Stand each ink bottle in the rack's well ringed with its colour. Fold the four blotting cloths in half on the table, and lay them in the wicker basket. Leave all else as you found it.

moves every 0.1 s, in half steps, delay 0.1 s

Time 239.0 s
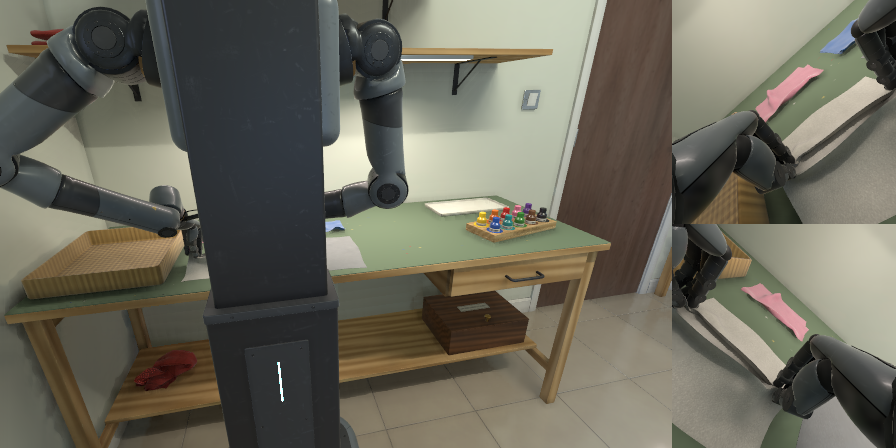C521 R437609491500600500472500596000t517532623i524548624m506547624r487548621e531552444 L390610483500600500511500401000t517467623i523453624m506452624r487452621e349520391

R501446487t504531487e504500502 L504446486
R502446486499502497500e504500502 L504448484e478458495
R503448484 L503450482
R501452481500500500500 L504454480
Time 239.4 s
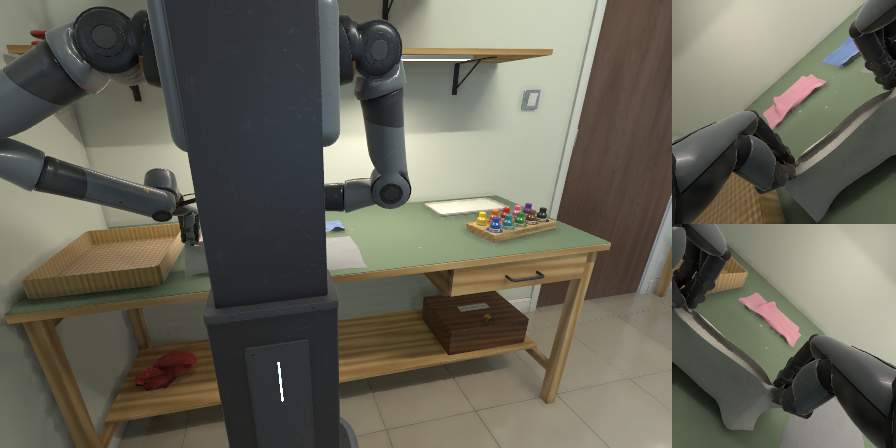C521 R437597488501600500473500596000t517533623i524548624m506547624r487548621e532552443 L390598480500600500511500401000t517467623i524453624m506452624r487452621e345511389

R501462481 L503464482
R503472484 L504472484
R502480490 L502480490
R500488494 L500488494
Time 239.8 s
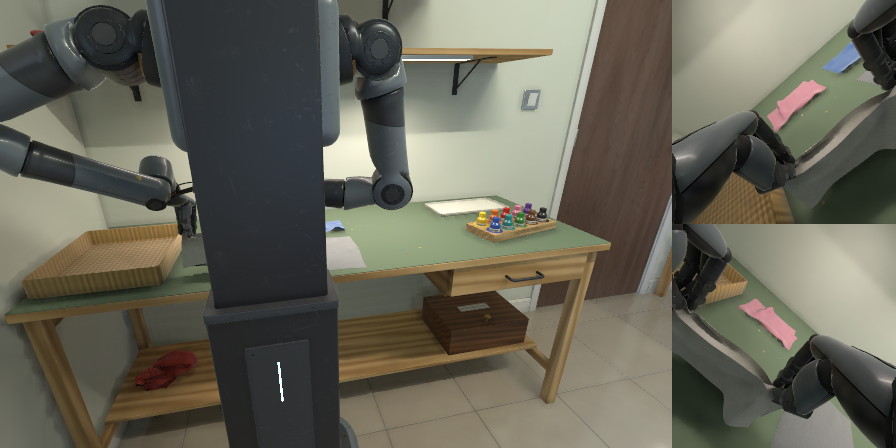C521 R438591485500600500473500596000t517533623i524548624m506547624r487548621e532552442 L391592476500600500511500401000t517467623i523453624m506452624r487452621e343506387

hold
hold
hold
hold
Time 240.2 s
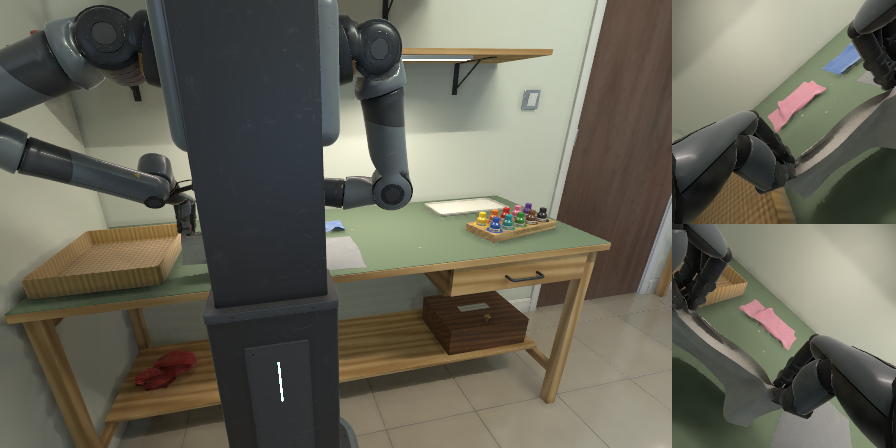C521 R438590484500600500473500596000t517533623i524548624m506547624r487548621e532552441 L391591476500600500511500401000t517467623i523453624m506452624r487452621e343505387

hold
R502500501
hold
R502500501
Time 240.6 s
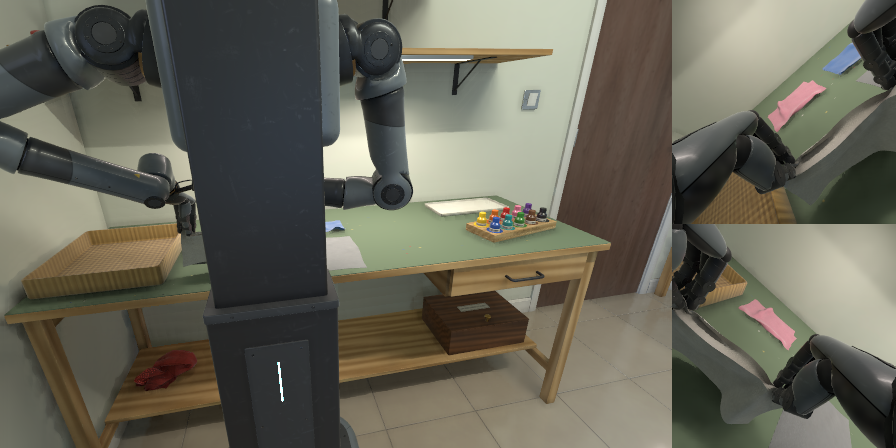C521 R438590484500600500473500596000t517533623i524548624m506547624r487548621e532552441 L391591476500600500511500401000t517467623i524453624m506452624r487452621e343505387

hold
hold
hold
hold
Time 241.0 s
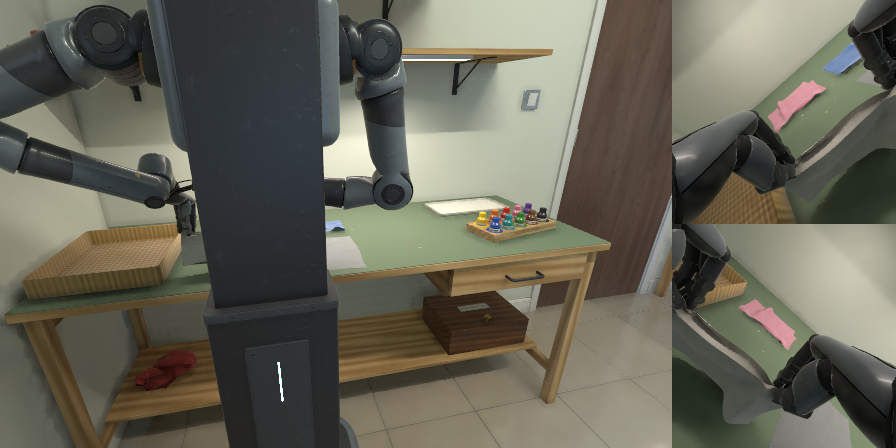C521 R438590485500600500473500596000t517533623i524548624m506547624r487548621e532552441 L391591476500600500511500401000t517467623i524453624m506452624r487452621e343505387

hold
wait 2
R499504502 L500504500
R499508502 L501508503
R498516504 L500516506
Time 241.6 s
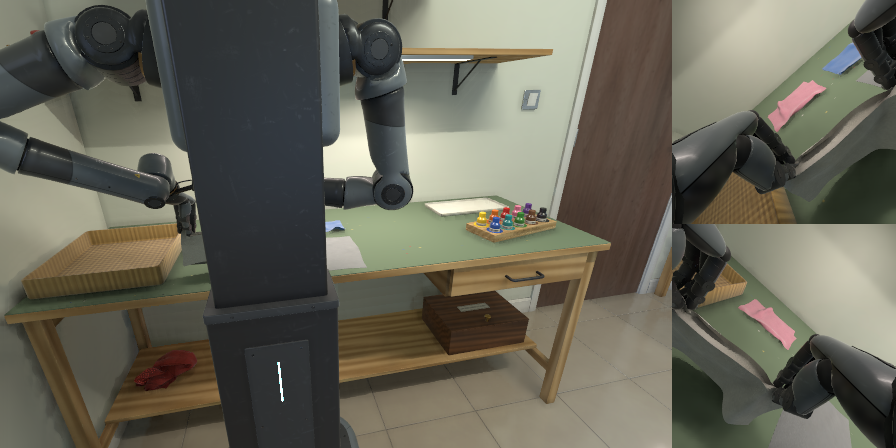C521 R438591485500600500473500596000t517533623i524548624m506547624r487548621e532552441 L391592476500600500511500401000t517467623i523453624m506452624r487452621e343506387

R499522508 L498522510498500499500
R498524521496500498500 L497526518496500498500
R495524533494500500500 L496524531494500500500
R492520540492500499500e486498529 L494520541492500499500
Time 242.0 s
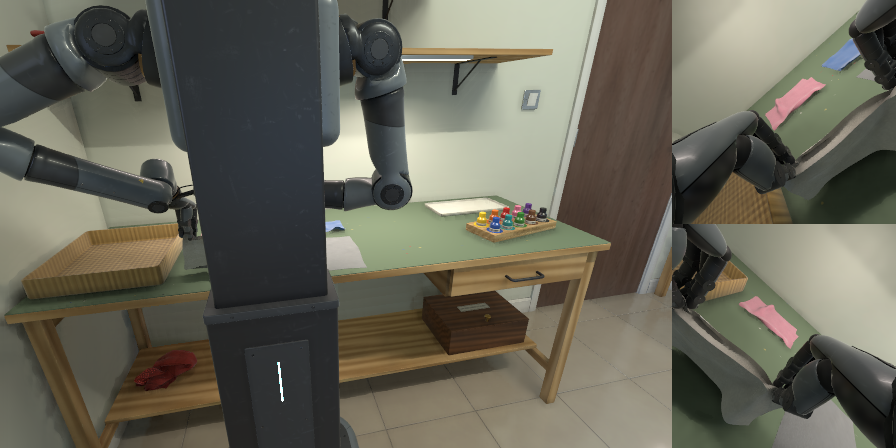C521 R437595488501600498473502596000t517533623i524548624m506547624r487548621e531552443 L391597479501600498511498401000t517467623i523453624m506452624r487452621e344511391

R492518544490500498500 L494518545489500500500
R493518547488500497500 L494518545487500499500
R494520545486500496500 L492520544487500499500
R493522543486500496500 L493524543487500499500
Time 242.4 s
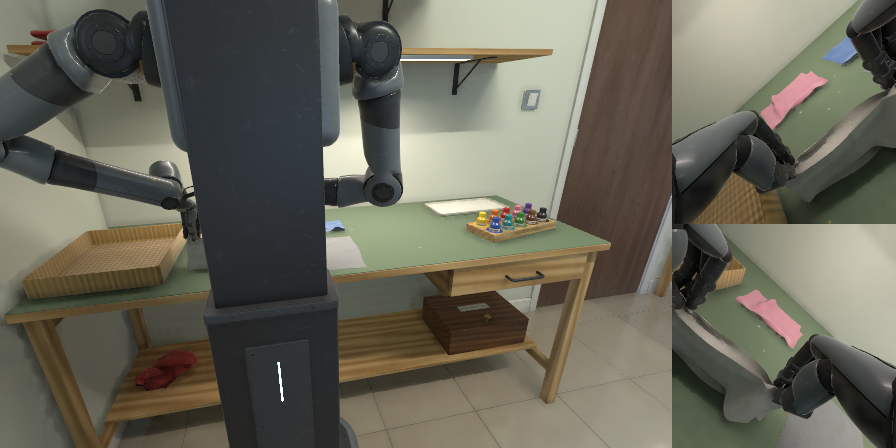C521 R436600497503599490473510596000t517533623i524548624m506547624r487548621e526551450 L389601489501599490511490401000t517467623i523453624m506452624r487452621e345516401

R494526541486500496500 L494526541486500498500
R494530541486500496500 L494528539486500498500e506512557
R494530539486500496500e479486545 L494528541486500498500
R494532539486500496500e481480555 L494530539484500497500
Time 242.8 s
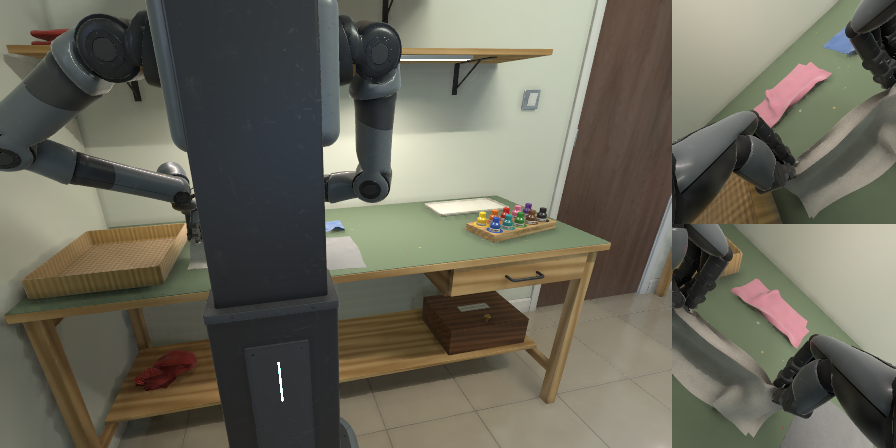C521 R434606505506598479473522594000t517533623i524548624m506547624r487548621e520549457 L387607497502598479511479403000t517467623i523453624m506452624r487452621e346519413

R495532537484500496500e477482544 L495532537483500499500
R494532534486500496500e469486532 L496532535485500500500
R495530533488500497500 L495530533487502499500
R497526527490500498500 L495526526490502498500
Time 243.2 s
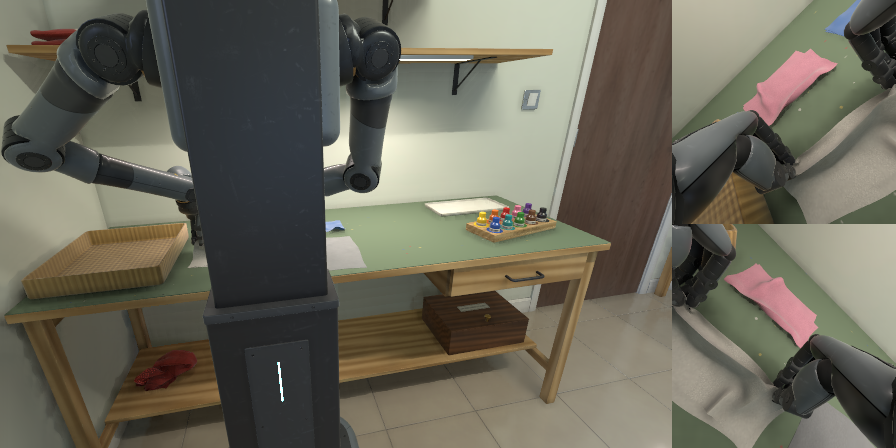C521 R433613513509595469474532591000t517533623i524548624m506547624r487548621e514546465 L386614505503595468510468406000t517467623i523453624m506452624r487452621e350523425

R498520521493500497500 L498520521492500499500
R498514514496500498500 L498514514
R499508508 L499508508
R499504502500500500500 L501502503500500500500
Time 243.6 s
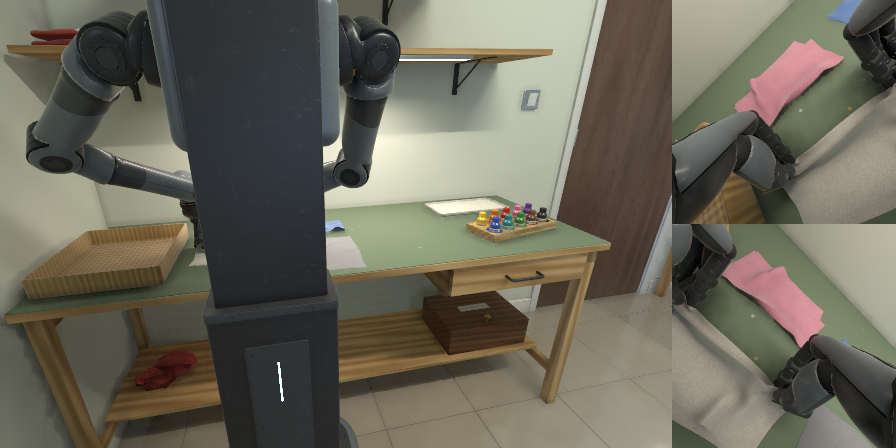C521 R432617517511593464475537589000t517533623i524548624m506547624r487548621e510544467 L385618508504593463510463408000t517467623i524453624m506452624r487452621e353524429

R500500500
hold
hold
hold
R500498500t503527489i499485492m500494496r500502500 L500498500t503472489i499514493m500506497r500498500
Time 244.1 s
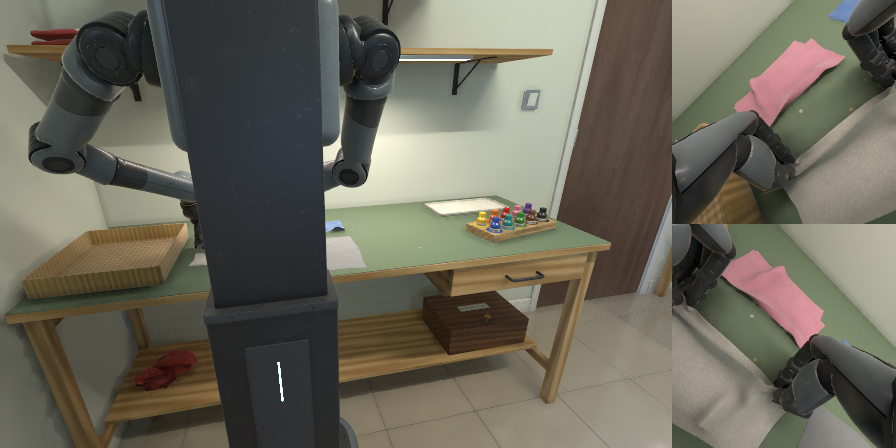C521 R432617517511593464475537589000t517533623i524548624m506547624r487548621e510544467 L386618509504593463510463408000t517467623i523453624m506452624r487452621e353524429

R500496500t501512496i500501499m500507500r499512501 L499496502t501488496i500496500m500493500r499488501
R500494500t500493500i502517502m500518501r498522501 L499494502t500507500i502480502m500484501r498479501
R500494500t500486501i502523500m500520500r498523500 L499492502t500515501i502478501m500481501r498475501
R501492503t500482502i502521500 L500492500t500518502i502481500m500485500r499485499
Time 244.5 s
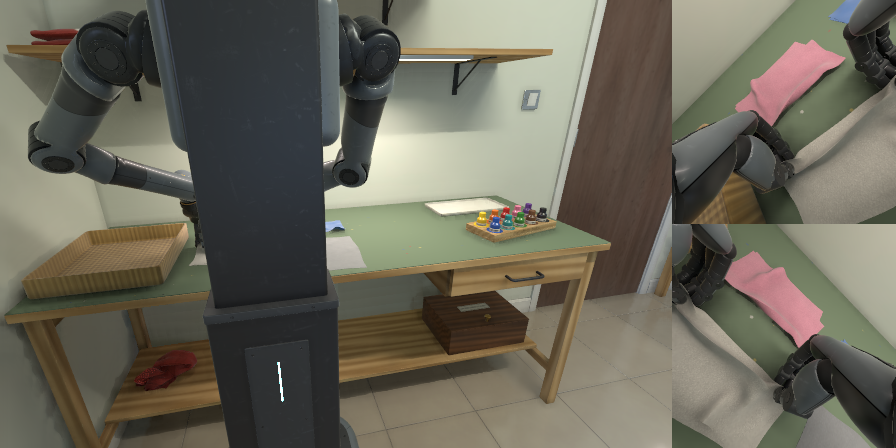C521 R432616517511593464475537589017t517529623i525563625m506563625r486568622e510544467 L385617509504593463510463408018t517471623i525436626m506437625r486432622e352524429

R501490503t500490501m500512500 L499490502t500510501i501489499m500489500
R499486502t500497500i500504500m500507500 L499486502t500503500i500495499
R499480502m500504500 L501480503
R500474504 L500474504
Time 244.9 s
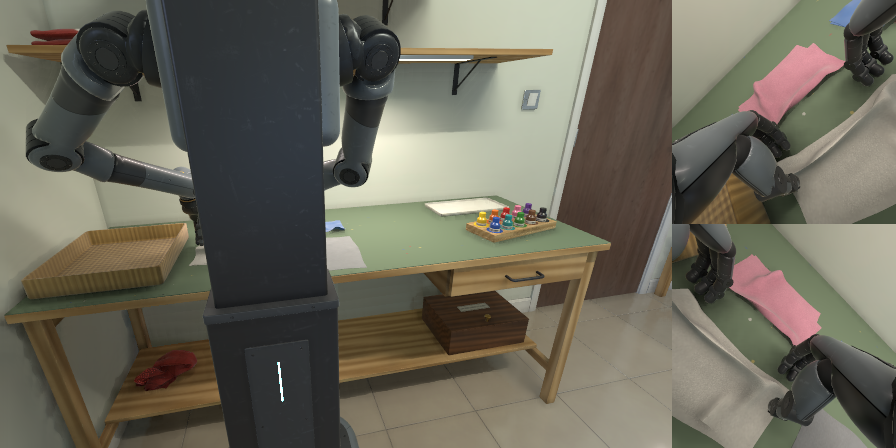C521 R432613518511593464475537589038t517519624i526574625m506574625r485574621e511544468 L385614509504593463510463408038t517480624i526426624m506426625r485426621e351523429

R500470506 L500470506
R499464508 L500464506
R499462508e509490519 L499462508
R500476506e509490519 L500474506
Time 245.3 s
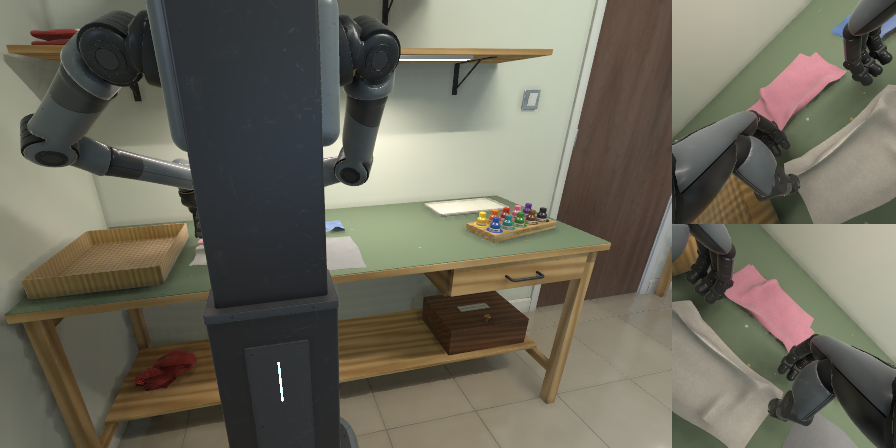C521 R432605519511593464475537589038t517519623i526574625m506574625r485574621e512543470 L385607511504593463510463408038t517480624i526426624m506426625r485426621e349520429

R499492502
hold
hold
hold
R507500499t500497500i500503500m500503500r500503500 L505500498t500503500i500498500m500497500r500498500
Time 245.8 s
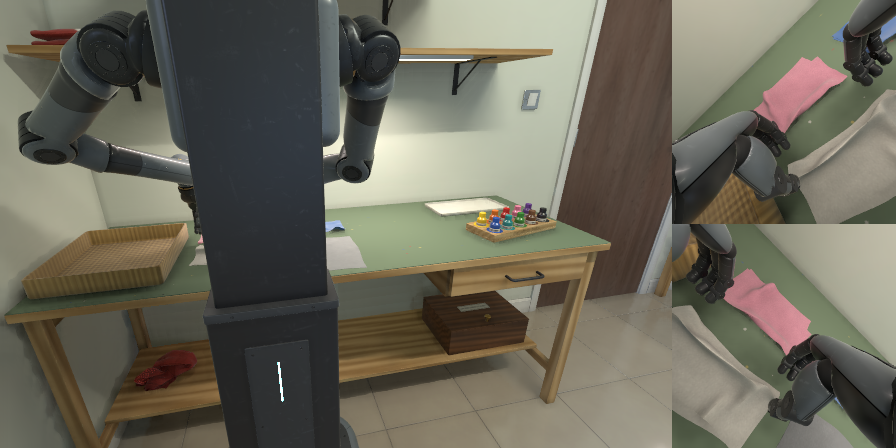C521 R432604519511593464475537589038t517519623i526574625m506574625r485574621e512542471 L385606511504593463510463408038t517480624i526426624m506426625r485426621e349519429

R513500499t500496500i500504500m500504500r500504500 L512500497t500504500i500496500m500496500r500496500
R523500497502500501500 L522500494502500501500
R532500492506500502500 L531502494506500502500
R546502489506502502500 L543502490506500500500
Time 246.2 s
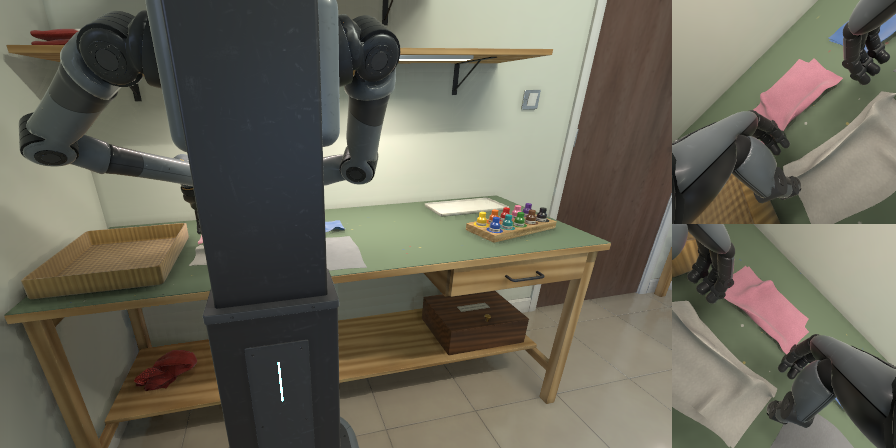C521 R436604519510594466474535590045t517516623i526578625m506578625r485578621e517544469 L389606511504593465510464407045t517484624i526422624m506422625r485422621e350521429

R556502487507502503500 L555500488509502499500
R568502488510500502500 L566502487510502502500
R576502484510500502500 L576502484510500502500
R583504483510500502500 L581502482511500500500e523528497
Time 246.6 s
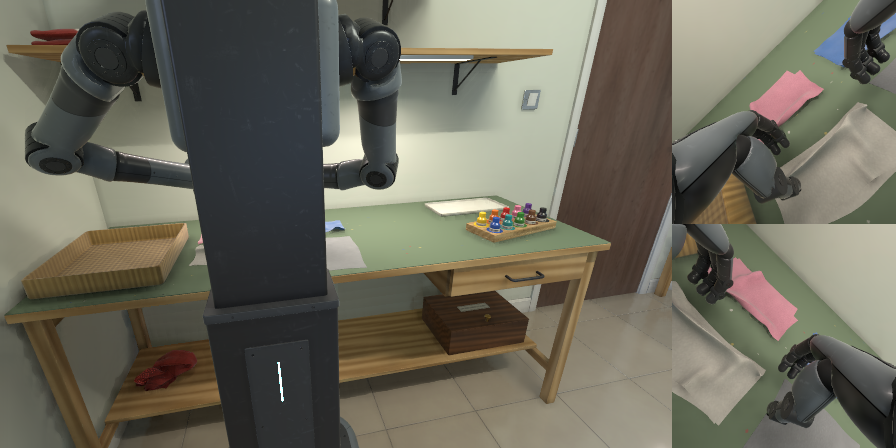C521 R450605516508596473474528592046t517516623i526578625m506578625r485578621e532545463 L403606508503596471510471405046t517484624i526422624m506422625r485422621e354526428

R585504484510502502500 L581504482511502500500
R585504484509502504500e583484459 L581504482513502501500
R583504483509500504500 L583504483513502501500
R585502484512500503500 L584504481511500500500
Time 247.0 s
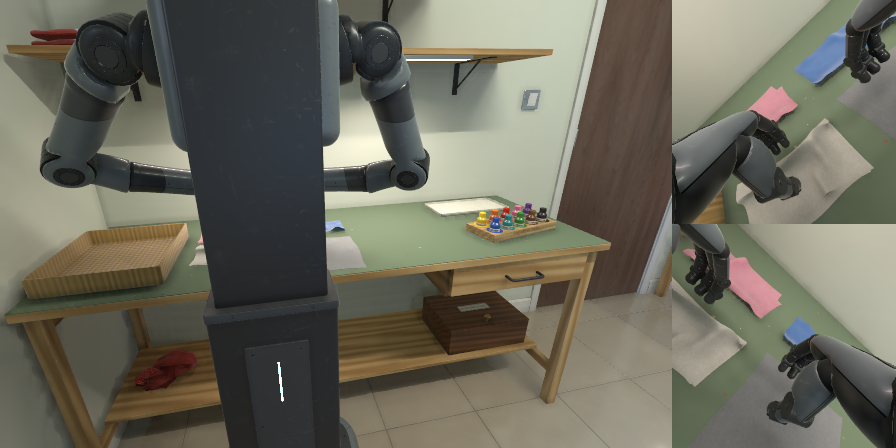C521 R469606513505598480474520594046t517516623i526578625m506578625r485578621e550543453 L421607505502598480508480402046t517484624i526422624m506422625r485422621e360533427

R585502484512502503500 L583502483511500500500
R586504482510502502500 L583504483513502501500
R583504483510502502500 L583504483513502501500e545530506
R583504483512502503500 L581504482513500501500e546526509
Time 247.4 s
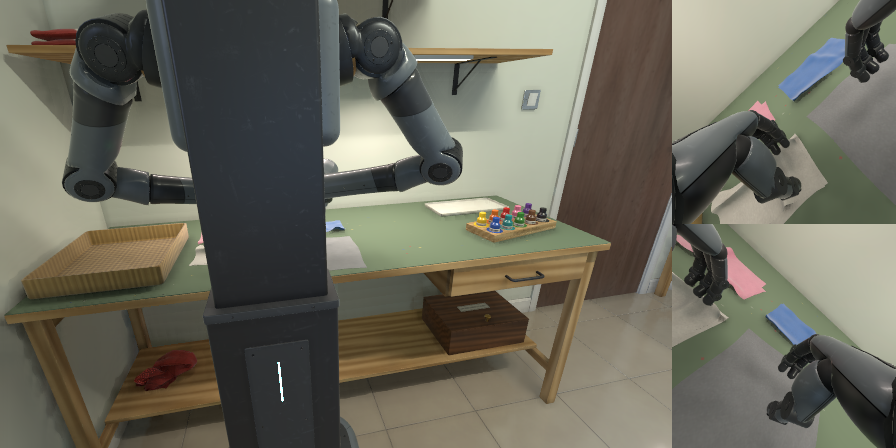C521 R487606510503599489475512596046t517516623i526578625m506578625r485578621e564536442 L439608502501599488508488401046t517484624i526422624m506422625r485422621e370541428

R585504484512500503500 L581504484513500501500
R583508483510500502500 L579508483510502502500
R578514485509502504500 L576514484510502502500
R561528489507502503500e521476466 L557528487509500499500
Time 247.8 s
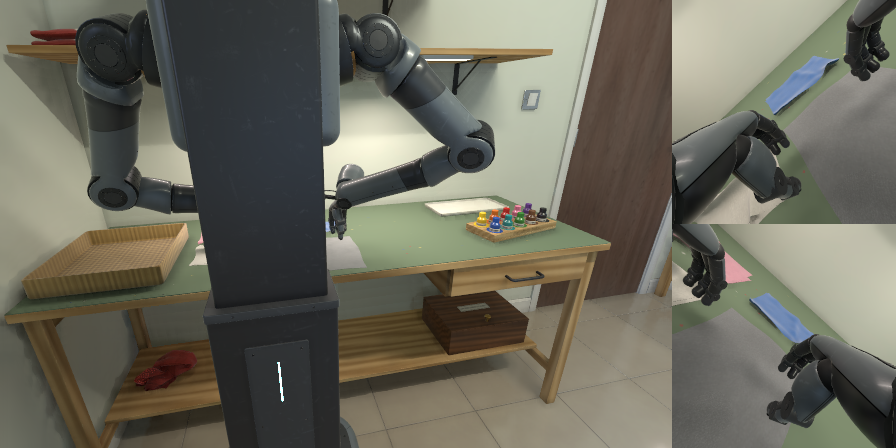C521 R504608507500600497475503597046t517516623i526578625m506578625r485578621e575527431 L457610499499600497507497400046t517484624i526422624m506422625r485422621e382546429

R543540492506500500500 L539540490
R521542496 L519542497503500499500
R508536497 L509536499
R503524499 L503526499e505500504
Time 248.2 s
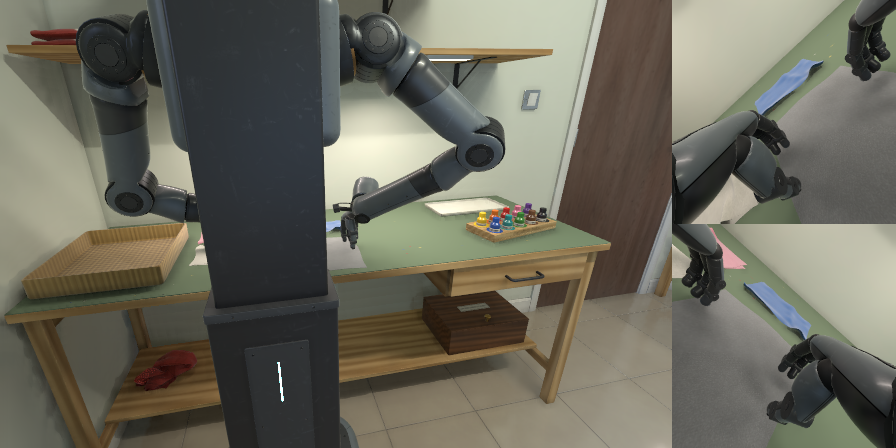C521 R511616506500600500475500597046t517516623i526578625m506578625r485578621e574527427 L462618498500600500507500400046t517484624i526422624m506422625r485422621e388549428

R500514500 L500514500
R500508500
hold
hold
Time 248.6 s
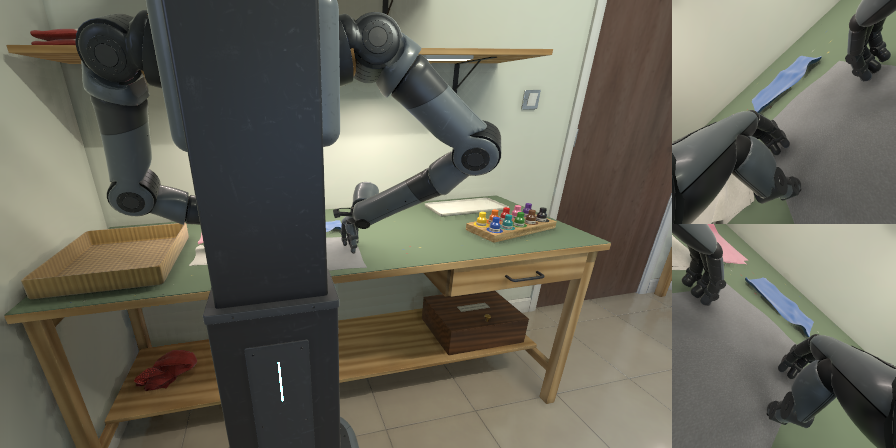C521 R511618506500600500475500597046t517516623i526578625m506578625r485578621e573528427 L462620498500600500507500400046t517484624i526422624m506422625r485422621e388548429

hold
R500502500 L501504498
R500508500 L501510498
R500512500 L500512500
R500512500 L500512500
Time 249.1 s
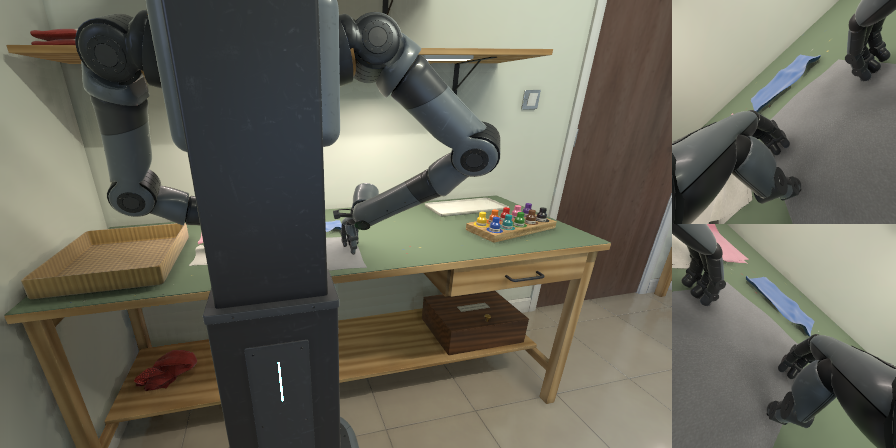C521 R511620506500600500475500597046t517516623i526578625m506578625r485578621e573529427 L463621498500600500507500400045t517484624i526422624m506423624r485422621e388549429

R499510502
R500510500 Lm500498501
L498508499
L498506499
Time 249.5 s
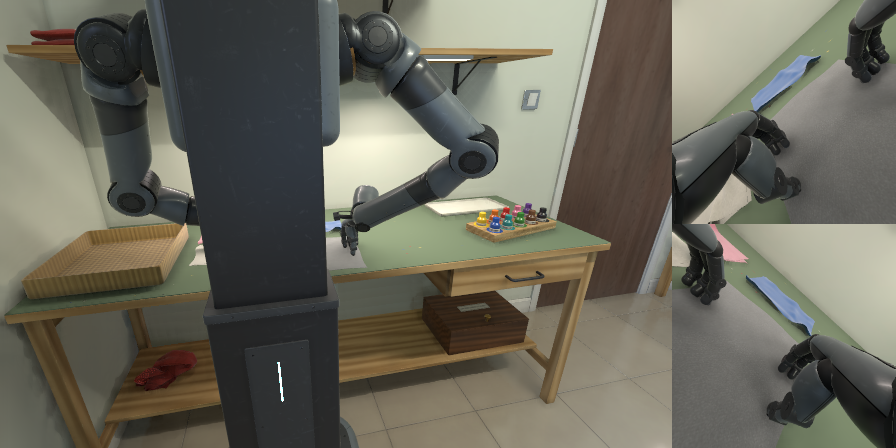C521 R510620506500600500476500597045t517515623i526577624m506577624r485578621e572530426 L463621498500600500507500400045t517484624i526422624m506422624r485422621e389549429

R501508498 Lt500501500
Ri500502500
hold
Rm500502500
Ri500502501m500502501
Lm500498501
hold
R500508500t500503500i500498500m500498500r500497500 Lt500498500i500502500m500501501r500503500
Rt500505500i500495500m500495500r500495500 Lt500495500i500504500m500504500r500505500
R500506500i499495500r500495500 L500508500i500504500
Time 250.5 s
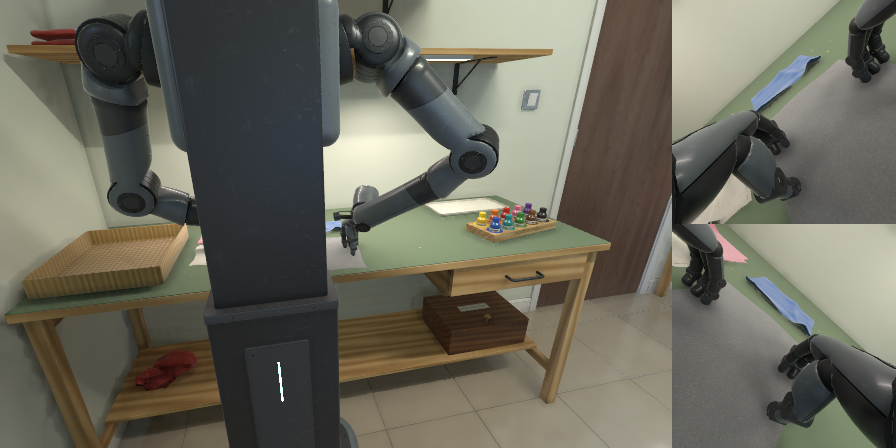C521 R510620507500600501476499597043t517516623i526576625m506577625r485576621e572530426 L463621498500600500507500400044t517484623i526423624m506423624r485424621e389549429

Rt500505500i500495500m500495500r500495500 Lt500496500i500504500m500504500r500505500
R502508496t500504500i499494500m500495500r500495500 Lt501495500i500504500m500504500r500505500
Rt500504500m500495500r500495500 L496506498i500504500r500505500
Rt500504500i500498500m500495500r500495500 Lt501495500i500504501m500504501r500505500
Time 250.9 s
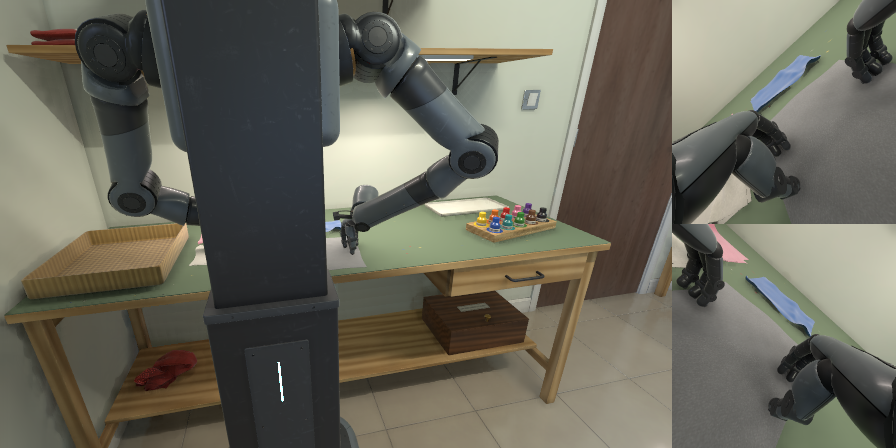C521 R510620507500600501475499597034t517522624i526574625m506570625r485570621e572530427 L463621498500600500507500400038t516482624i526428624m506426624r485430621e389549429

Rt500504500m500495500r500495500 Lt500494500i500504501m500504501r500505500
Rt500504500m500495500r500495500 L498506499i500505500m500504500r500505500
Rt500504500m500495500r500495500 Lt500495500i499507500m500505500r500505500
Rt500504500m500495500r500495500 Lt500495500i499507500m500505500r500505500
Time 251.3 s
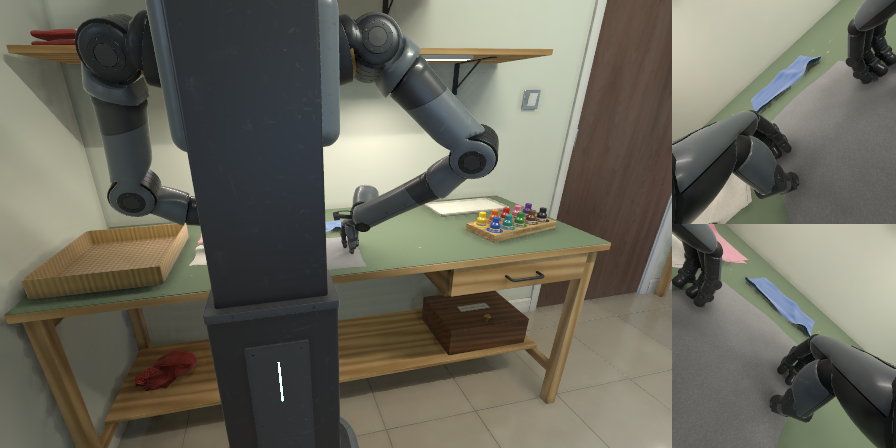C521 R510620507500600501476499597027t517526624i526574625m506564625r486564621e572530426 L463621498500600500507500400029t517476624i525431625m506430625r486436621e389549429

Rt500505500m500495500r500495500 Lt500495500i500503499m500505500r500505500
Rt500505500m500495500r500495500 Lt500495500m500505500r500505500
Rt500505500m500495500r500494500 Lt500495500m500505500r500505500
Rt500506500m500495500r500494500 L498508499t500494500m500505500r500505500
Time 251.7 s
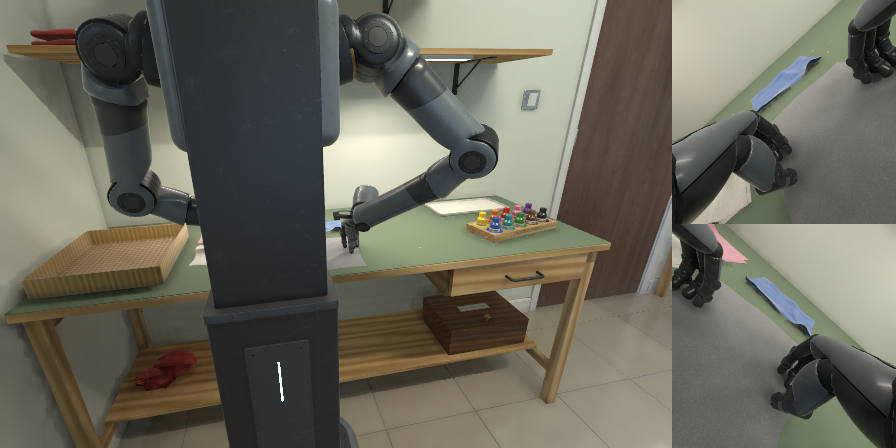C521 R510620507500600500476500597020t517529624i526574625m506558625r487557621e572530426 L463621498500600500507500400019t517471624i525435625m506436625r487443621e389549429

R503508499t500507500m500494500r501494500 Lt500494500m500505500r500505500
Rt501505499m500494499r501494500 L497508501t500493499m500505500r500505500
Rt501502499m500494499r500495500 Lt501498499i500499500m500505500r500506500
R503506503t501510497i500495499m500499499r500505499 L497506503m500506500
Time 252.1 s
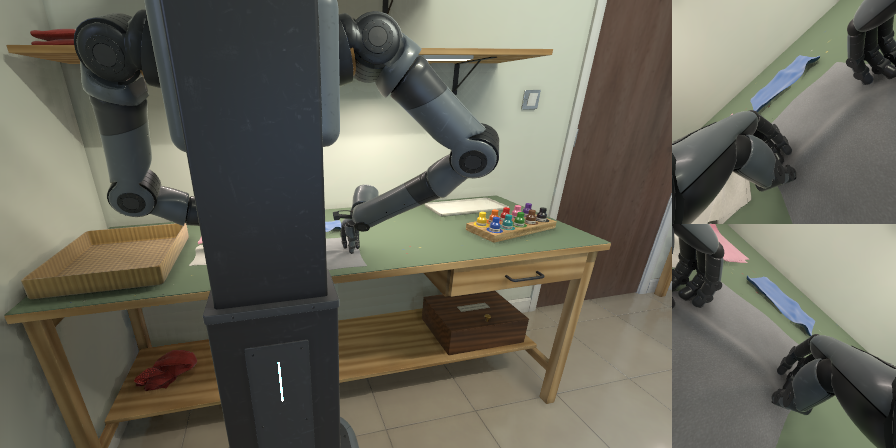C521 R510620506500600500475500597013t516532624i526573625m506551624r487550621e572530427 L463621497500600500507500400012t516467624i525435624m506442625r487449621e389549429

R502506501t502521493i499488497m500497498 Lm500506500
R503506499t504531487i499483495m500494496 Lt500493498i500503499m500501499r499492500
R503506497t504526487i499484495m500493496 L497508497t502480493i499509497m500503497
Rt502518491r500500501 Lt503471488i499515495m500506496
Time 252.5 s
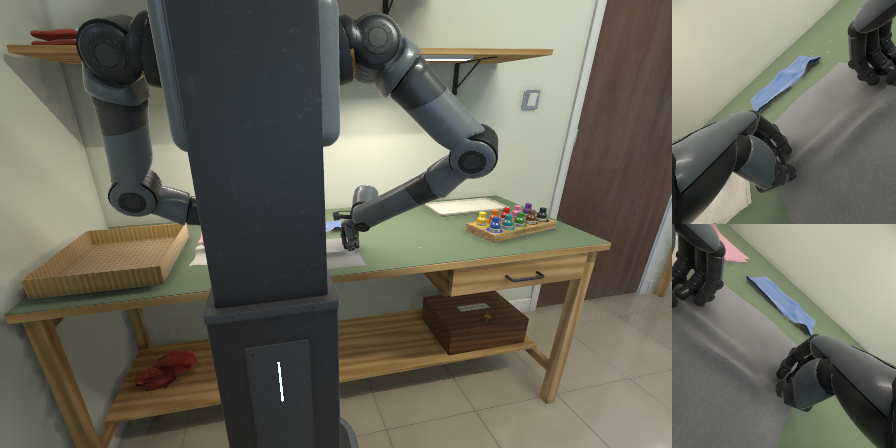C521 R510620507500600500475500597000t519553617i525561622m506548623r487555620e572530427 L463621498500600500507500400006t517463623i525436624m506445624r487448621e389549429

R501504498t501511494i499491497 Lt503475488i499513495r500498500
Ri499490497m500495498r500499500 Li499512496m500507497
R500500500t498487507i500502502m500501503r500495500 L500500500
Ri500501502r501494500 Lm500508497r500501500
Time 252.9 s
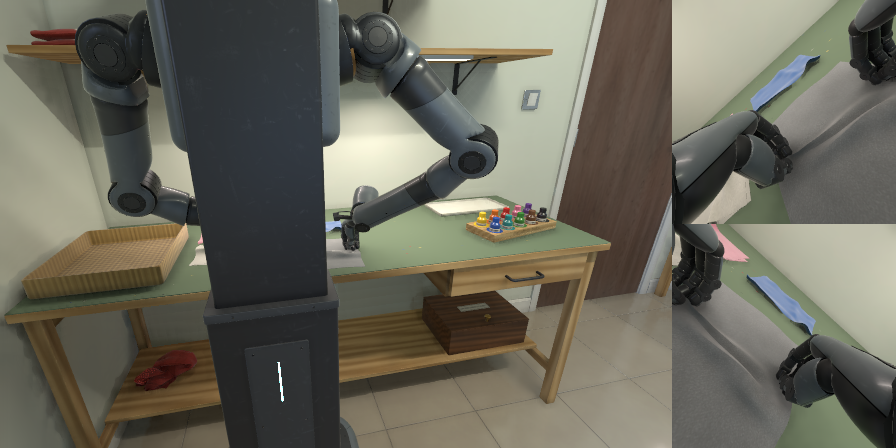C521 R510620506500600500475500597000t519555617i525562623m506546622r487555621e572530426 L463621498500600500507500400000t518456621i525439623m506445623r487444621e389549429

Rt498490506i500499502r500494500 L499502502t503477489i499513496
Rt498494504i500497501
Rt498498502i500496500 Lm500509496r500501500
Ri499494499 Lt503476488i499514495
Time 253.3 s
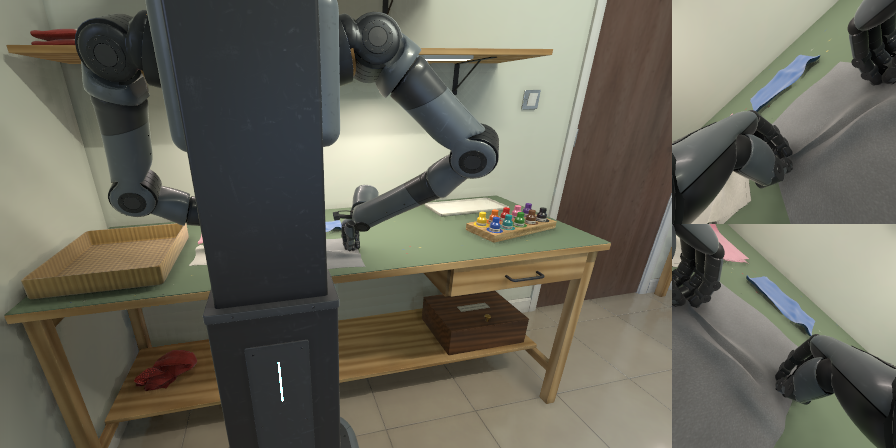C521 R510620506500600500475500597000t519549623i525560625m506546624r487548621e572530426 L463621498500600500507500400000t517456621i525440623m506445624r487445621e389549429

Ri499493500 Lm500510496r500501500
hold
Ri499491499 Lr500501500
Ri499490498
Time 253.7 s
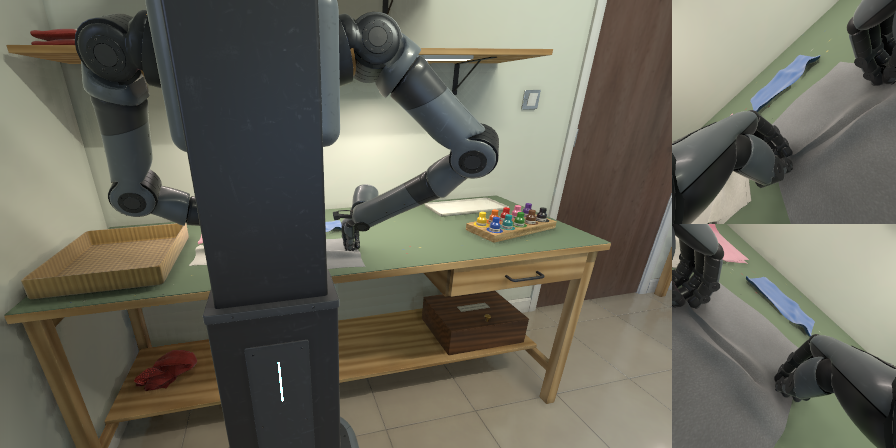C521 R510620507500600500475500597000t518548623i524558626m506546624r487548621e572530427 L463621498500600500507500400000t517457621i525440624m506445624r487446621e389549429

Rt499505498i499490496m500499499
Rt501518492i499484493m500496497
Rt503529486i498477490m500493496
Rt504529484i498476489
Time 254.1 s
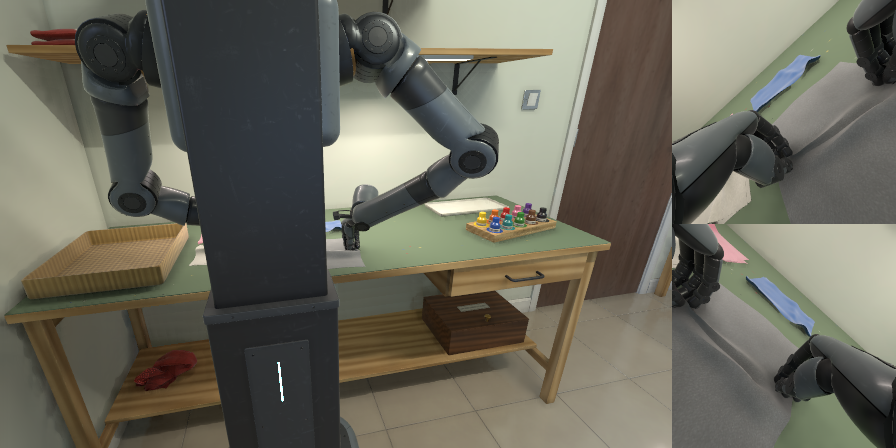C521 R510620507500600500475500597000t518549623i524557626m506545623r487548621e572530427 L463621498500600500507500400000t517457621i525440624m506446624r487446621e389549429

Rt504528485m500493496
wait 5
R501498498
R501490498
R500480500
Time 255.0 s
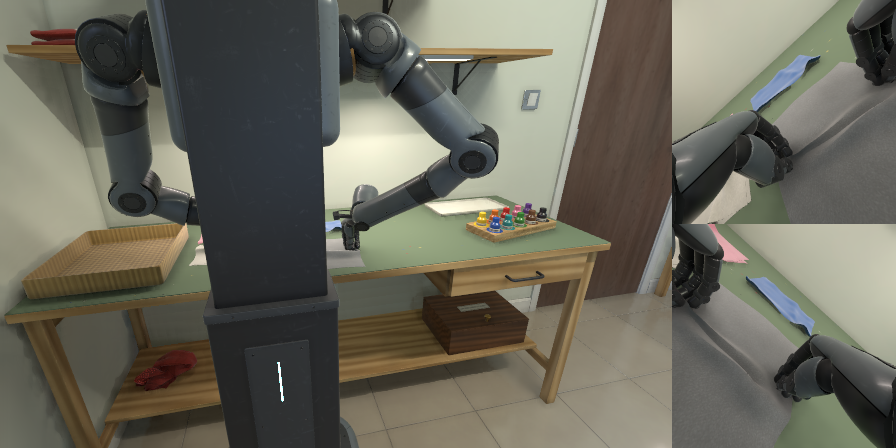C521 R510619506500600500476500597000t518550622i524557626m506545624r487548621e573529427 L463621498500600500507500400000t517457621i525440624m506446624r487446621e389549429

R500476500
R500484500
hold
R499500502t499492501i500495498m500506501r500504500 Lt504475488
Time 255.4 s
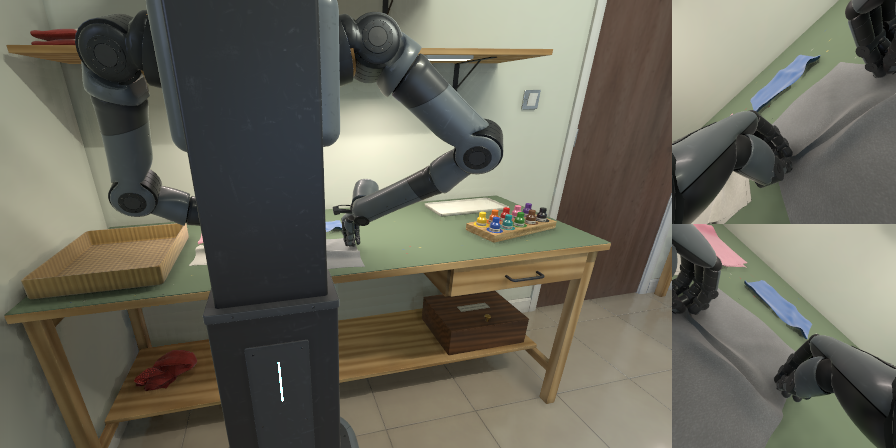C521 R511615506500600500476500597000t518550622i524557626m506545624r487548621e574527427 L463621498500600500507500400000t517456621i525440624m506446624r487446621e389549429

hold
Li499514495
Rt501510496i499486495m500501500r500501500 Lt504475487i499515494r500501500
Rt502521490i498480492m500498498 Lm500510495
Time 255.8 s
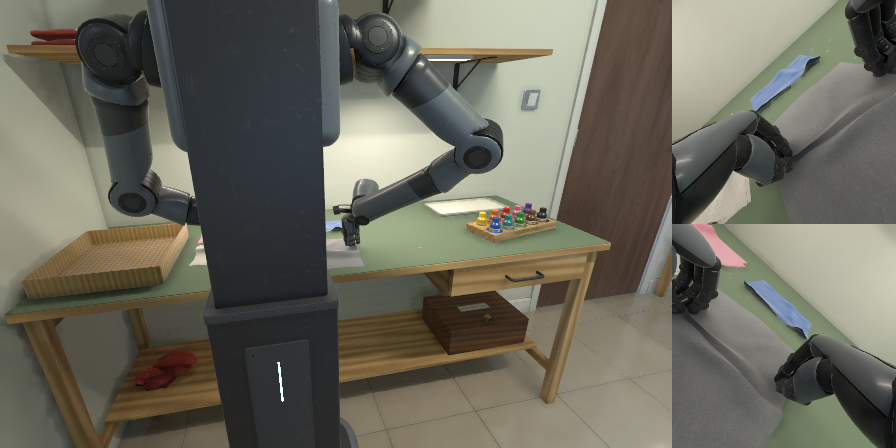C521 R510615506500600500475500597000t518547622i524557626m506546622r487552621e574527427 L463621498500600500507500400000t517456622i525440624m506445624r487446621e389549429

R499500502t502520490
Rt501512494i499484494m500499500
Rt502513494i499483494m500499500
hold
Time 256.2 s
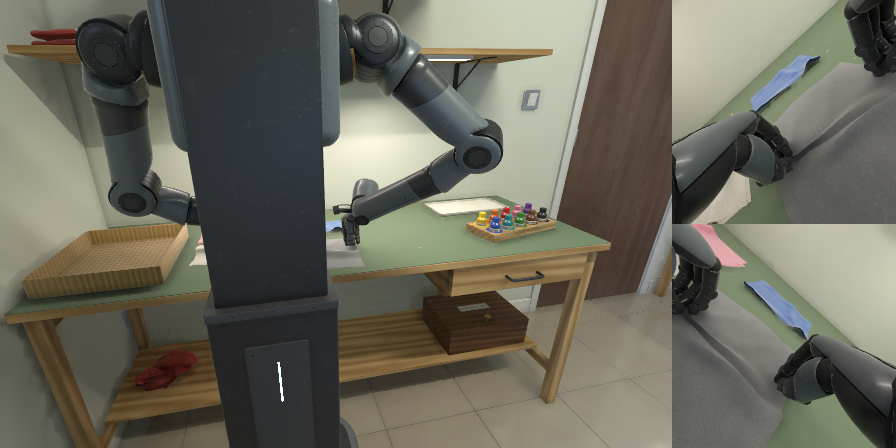C521 R510615506500600500475500597000t518549621i524556626m506546622r487552621e574527427 L463621498500600500507500400000t517456622i525440624m506445624r487447621e389549429

Rt501510496i499486495m500501500
Rt501507497i499488495m500502500
R498494499502500501500t500497500i500497498m500510502r499507501
R497490497t499478502i501513500m500523504r498518501
R499492497t499466502i502522499m500532503r498522500
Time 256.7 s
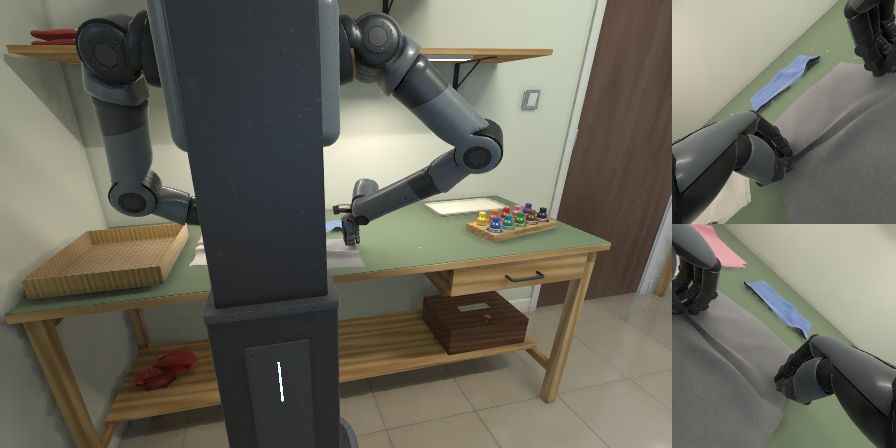C521 R510615506500600500475500597000t518548621i524558626m506549622r487556622e574527426 L463621498500600500507500400000t517456622i525440624m506445624r487447621e389549429

R500498500t499469502i502521499m500525501r498521499
Rt500482500i501513499m500514499
Rr499507499
Rm500502500
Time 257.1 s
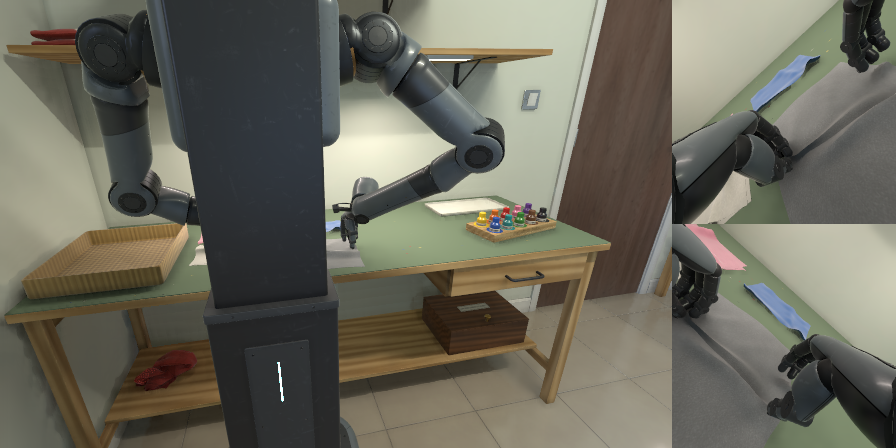C521 R510614506500600501475499597049t517514624i527580625m506580625r484579621e574527426 L463621498500600500507500400000t517456622i525440624m506445624r487447621e389549429

Rr500501500
Rt500501500i500499500m500499500r500499500
R498500499t500498500i500502500m500502500r500502500
R496502498500496500500
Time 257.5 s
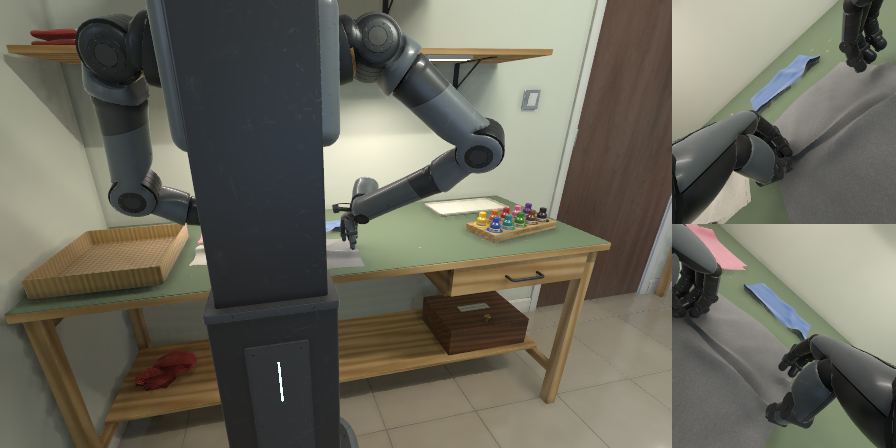C521 R510614506500600501475499597051t517513624i527580625m506581625r484581621e574527426 L463621498500600500507500400000t517456622i525440624m506445624r487447621e389549429

R493504497500490500500
R489506495500484500500i500501500
R489512495500484500500
R491518496500488500500
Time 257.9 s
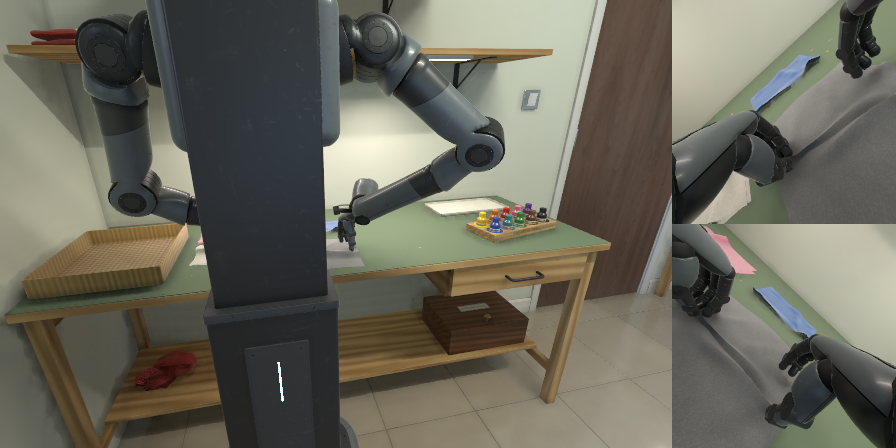C521 R508615505500600501466499594055t517511624i527582625m506583625r484583621e575526428 L463621498500600500507500400000t517456622i525440624m506445624r487447621e389549429

R495518496500492500500
R498512499
R500506500
hold
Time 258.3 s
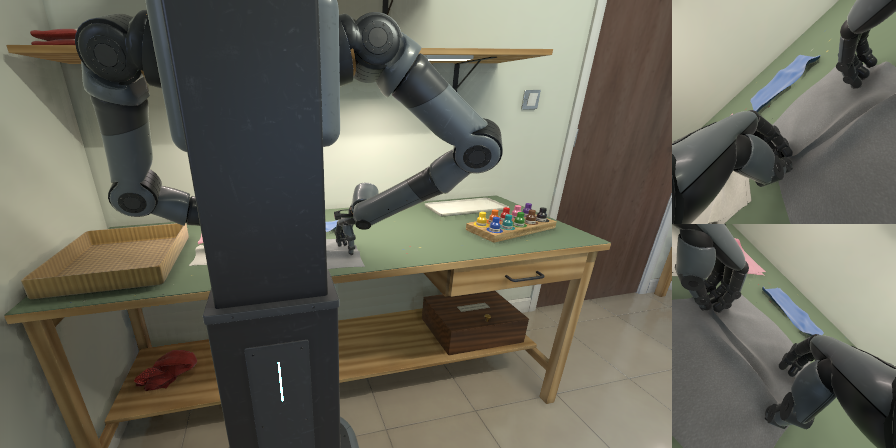C521 R507618504500600501463499593055t517511624i527582625m506583625r484583621e574528428 L463621498500600500507500400000t517456622i525440624m506445624r487447621e389549429

hold
hold
R500504500
R499510502
R499514502
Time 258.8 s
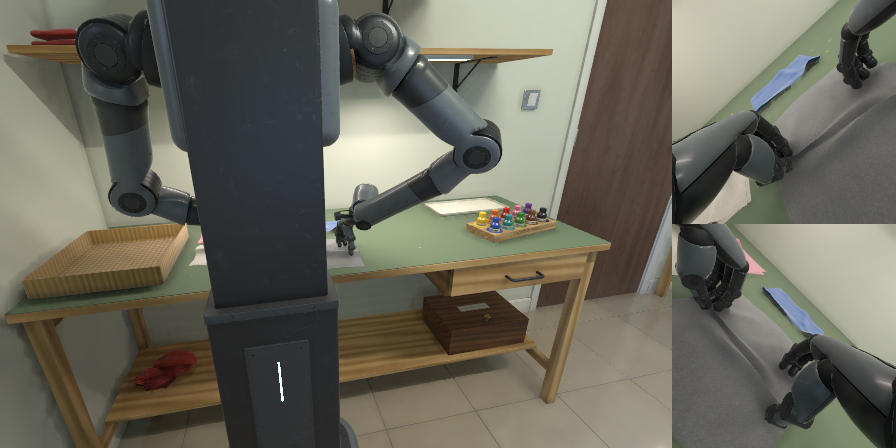C521 R507619504500600501463499593055t517511624i527582625m506583625r484583621e574528428 L463621498500600500507500400000t517456622i525440624m506445624r487447621e389549429

R500512500
R498510499
hold
R501508498499500502500
